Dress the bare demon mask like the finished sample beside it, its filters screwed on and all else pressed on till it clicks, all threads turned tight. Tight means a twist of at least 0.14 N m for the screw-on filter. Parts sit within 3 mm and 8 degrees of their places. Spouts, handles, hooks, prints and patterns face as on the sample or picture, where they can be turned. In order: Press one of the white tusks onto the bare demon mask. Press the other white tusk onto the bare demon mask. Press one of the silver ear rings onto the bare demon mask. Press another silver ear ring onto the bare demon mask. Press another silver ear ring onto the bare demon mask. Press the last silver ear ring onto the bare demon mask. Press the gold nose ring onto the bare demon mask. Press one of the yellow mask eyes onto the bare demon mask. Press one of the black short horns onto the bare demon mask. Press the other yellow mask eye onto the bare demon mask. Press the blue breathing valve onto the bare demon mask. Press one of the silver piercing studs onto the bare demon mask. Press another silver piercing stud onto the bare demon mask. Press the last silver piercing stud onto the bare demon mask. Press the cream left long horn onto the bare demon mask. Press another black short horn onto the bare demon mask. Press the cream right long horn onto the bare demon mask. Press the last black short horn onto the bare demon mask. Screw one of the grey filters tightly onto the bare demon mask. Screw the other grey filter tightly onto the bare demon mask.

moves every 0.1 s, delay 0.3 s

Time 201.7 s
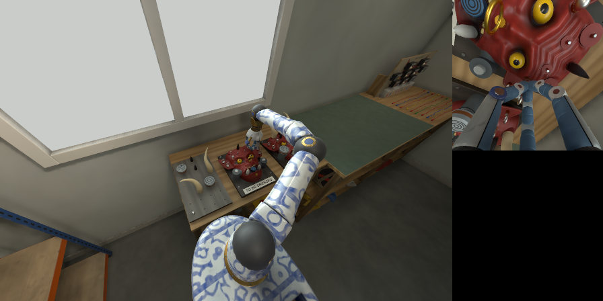C546 R535662412500600501456499590000t500494647i507504647m493504647e565588337

R501498500
R499488499t500507497m508495496
R493479492t500502498i496497497m503497497
R485477483t500492499i505502499m495502499
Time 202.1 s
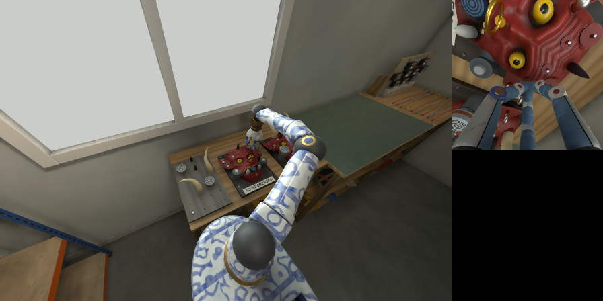C546 R536662411500600500456499590000t500494647i507505647m493504647e565588336

R475485471t500486499i511506499m489506499
R467494463t500487500i511506500m489506500
R463501458m492505501
R462505457
